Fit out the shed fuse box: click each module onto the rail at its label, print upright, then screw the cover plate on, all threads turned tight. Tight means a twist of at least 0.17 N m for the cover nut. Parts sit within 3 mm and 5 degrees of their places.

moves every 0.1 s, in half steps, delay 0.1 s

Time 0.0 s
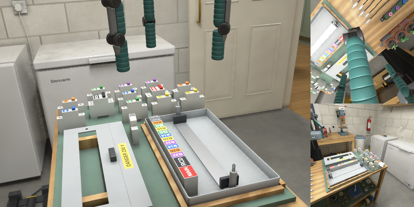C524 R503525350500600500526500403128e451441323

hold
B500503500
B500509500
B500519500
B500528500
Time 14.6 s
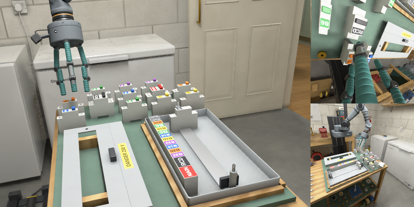C524 R432576463513590459595478480066e412456469

hold
hold
hold
hold
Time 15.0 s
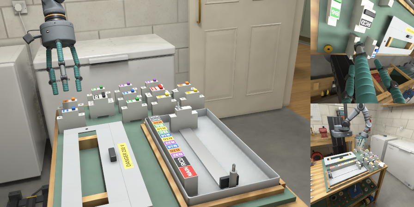C524 R429576464512590459596478480066e411456469

hold
R500500502
hold
R500500502
hold
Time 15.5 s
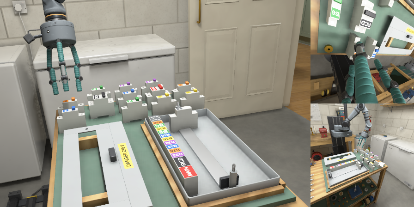C524 R429576465512591459596479480066e411456469

hold
hold
R503516492
R506532485500502500500
R509538483
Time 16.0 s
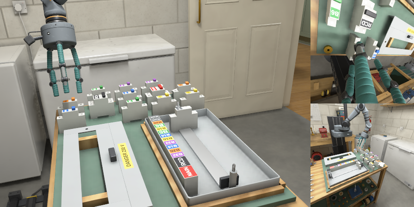C524 R429579463511590459595479479066e413458471

R508534485502502500500
R503522490
R501508496
hold
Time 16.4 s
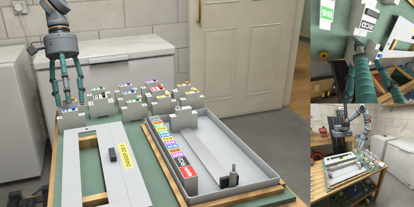C524 R431584461511591459595479478066e415461472

hold
R500500500500500500477
hold
hold
hold
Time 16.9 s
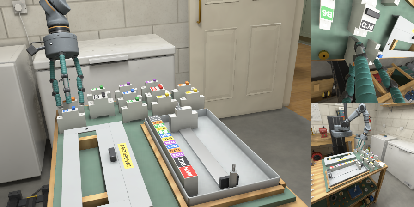C524 R431584461511591459595479478058e415461472

hold
hold
hold
hold
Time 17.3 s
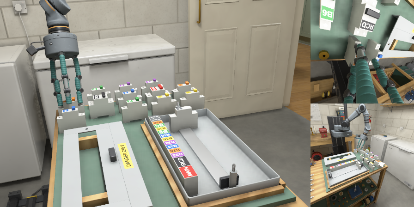C524 R430584461511591459595479478053e415461472

hold
hold
R502472498
R507442497
R522424489
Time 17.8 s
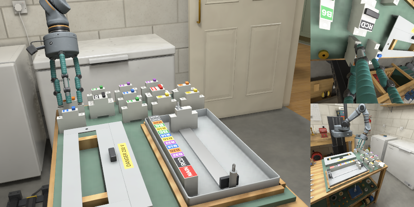C524 R431580461511591460595479478052e414456468

R541418482
R564428475
R581446470
R592464466
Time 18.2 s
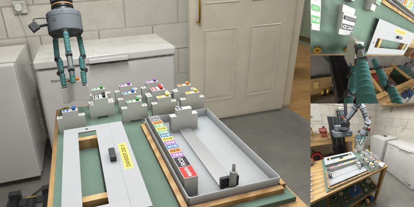C524 R441564456510591460595479478052e418448454

R597476464
R599486465
R599494465
R599498465
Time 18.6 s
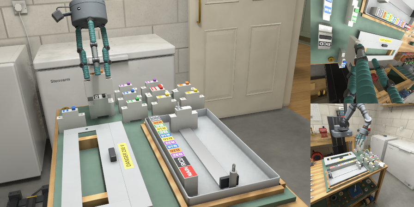C524 R462559449510591459595480478052e429450447

R601498463
R599500465
R599500465
R599500465
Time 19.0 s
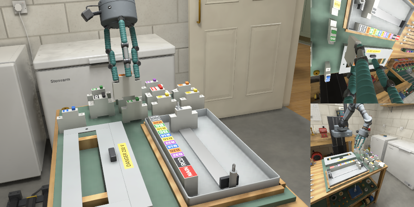C524 R484560441510591459595480478052e442456442

R599498465
R599498465
R596502466
R588516469
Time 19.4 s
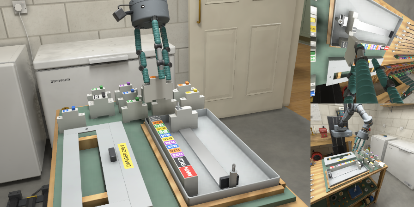C524 R505559433510591459595480478052e454466437

R575532473
R547550485
R521564495
R506564503
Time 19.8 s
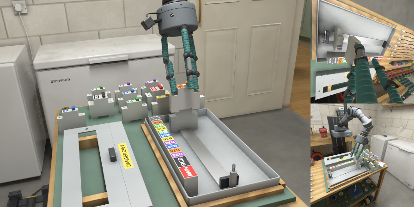C524 R519568427510591459595480478052e462478436

R501554504
R500532502
hold
R498500500502500500500
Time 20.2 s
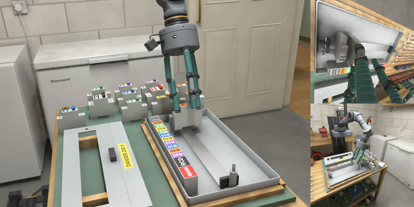C524 R519578427511591459595479478052e464482436

hold
hold
R498514510
R495526517
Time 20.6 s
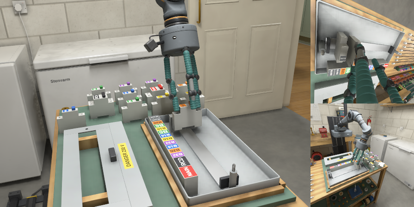C524 R519578427511591460595479478052e464482437

R496528516
R499526508
R500524500500502500500
R500526498
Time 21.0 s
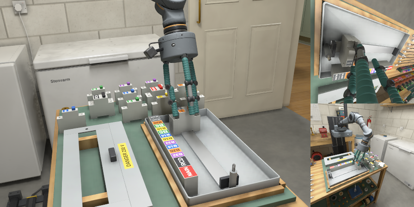C524 R518583430511591459595479478052e464486439

R502528498
hold
hold
R500514500500500500513
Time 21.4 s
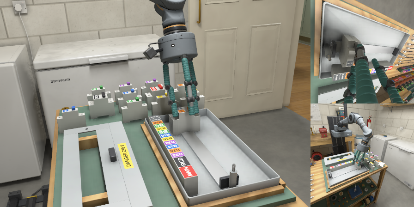C524 R518583430511591459595479478052e465487439

R500500502
R493478507
R479456515
R452458537
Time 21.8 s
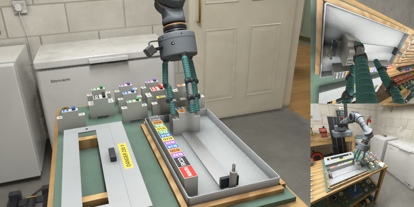C524 R516579432511591460595479478066e462481439

R431474556500498500500
R419490566
R415498568
R415500568
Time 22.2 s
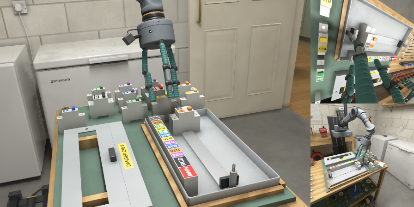C524 R500576445512591460595478479066e452472448

R415500568
R417502568
R417502568
R415502566
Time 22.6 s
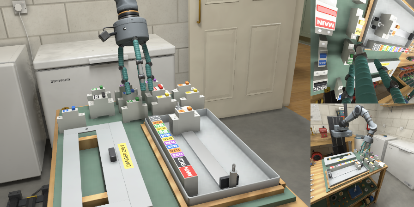C524 R482576460512591460595478479066e442469459

R417500566
R417500568
R417500568
R417500566500498502500
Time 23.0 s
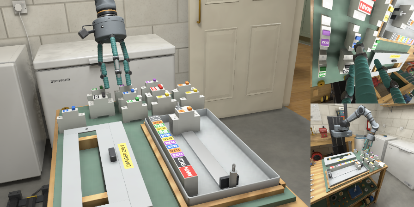C524 R463576475512591459595478479066e430468469

R419500566
R429502556
R445502544
R472500524
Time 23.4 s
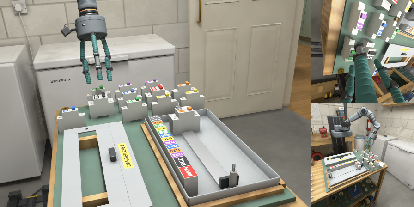C524 R448576487512591459596478480066e420469477

hold
hold
hold
hold
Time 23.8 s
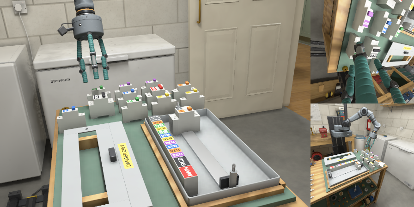C524 R447576489512591460596479480066e420469478

hold
R503518492500502500500
R508534485498504500500
R509540483
R506534487
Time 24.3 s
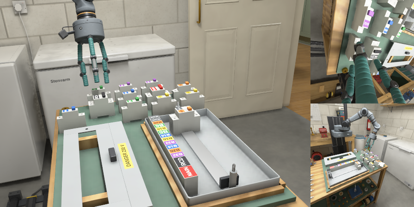C524 R448580486511590458595479479066e422472479

R503522490
R501508496
hold
R500500500
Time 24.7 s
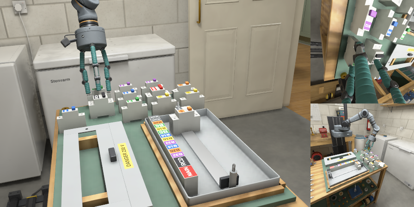C524 R449584485511590459595479479066e423474479

hold
R500500500500500500477
hold
hold
hold
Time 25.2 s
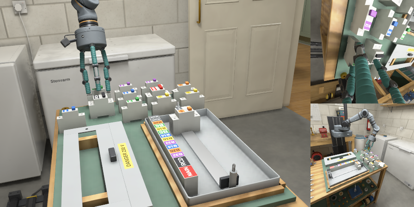C524 R449584485511590459595479479055e423474479

hold
hold
hold
hold
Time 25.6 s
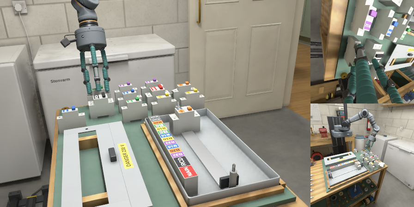C524 R449584485511590459595479479053e423474479

hold
hold
R502472498
R505444495
R517424482
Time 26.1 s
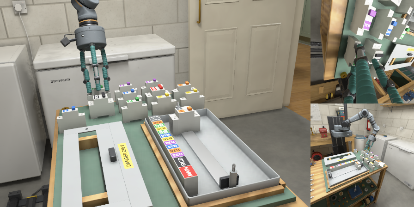C524 R449580485511590459595479479052e422470477

R533416469500500500500
R551428455
R565446443
R574464437
